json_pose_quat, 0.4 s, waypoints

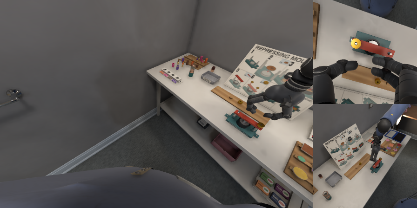R 561 -409 98, 0 0 -100, 39 92 0, 33, tips 0 -29 159, 15 27 160, -15 27 160. Base. Camera 127 14 545, 61 18 -77, 27 -96 -1
{"arm": {"position": [0.561, -0.409, 0.098], "rotation": [0.002, -0.199, -0.980, 0.001], "gripper": 0.033, "thumb": [0.000, -0.029, 0.159], "index": [0.015, 0.027, 0.160], "middle": [-0.015, 0.027, 0.160]}, "base": [0.000, 0.000, 0.000]}

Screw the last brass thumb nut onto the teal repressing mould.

{"arm": {"position": [0.630, -0.404, 0.098], "rotation": [-0.002, 0.189, -0.982, 0.000], "thumb": [0.000, -0.029, 0.158]}}
